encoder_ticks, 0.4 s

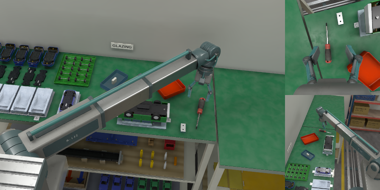R joints 48 93 202 222 -13 -109 -41, 558 -646 120, -35 6 -94, 17 99 0, 73. Torso joints 599. Base. Camera -562 -425 1337, 67 2 -74, 9 -99 5
2598,3104,202,222,1896,810,1581,73,599,0,0,2048

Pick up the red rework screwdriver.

2583,3057,234,253,1882,836,1597,44,599,0,0,2048
